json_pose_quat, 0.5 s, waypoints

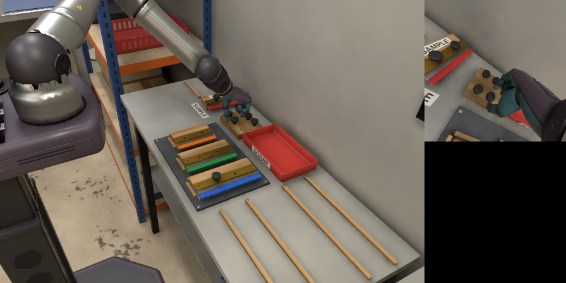R 597 112 903, 0 1 -100, 100 0 0, 22, tips 15 21 125, 15 73 125, 6 43 74, -10 40 66, -22 39 59. Base. Camera 76 -731 1552, 36 71 -61, 89 -46 0
{"arm": {"position": [0.597, 0.112, 0.903], "rotation": [0.003, -0.708, -0.706, -0.002], "gripper": 0.022, "thumb": [0.015, 0.021, 0.125], "index": [0.015, 0.073, 0.125], "middle": [0.006, 0.043, 0.074], "ring": [-0.010, 0.040, 0.066], "little": [-0.022, 0.039, 0.059]}, "base": [0.000, 0.000, 0.000]}

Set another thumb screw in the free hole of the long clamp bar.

{"arm": {"position": [0.597, 0.112, 0.892], "rotation": [-0.001, -0.711, -0.703, -0.002], "gripper": 0.009, "thumb": [0.015, 0.031, 0.125], "index": [0.015, 0.063, 0.126], "middle": [0.006, 0.044, 0.074], "little": [-0.021, 0.039, 0.059]}}
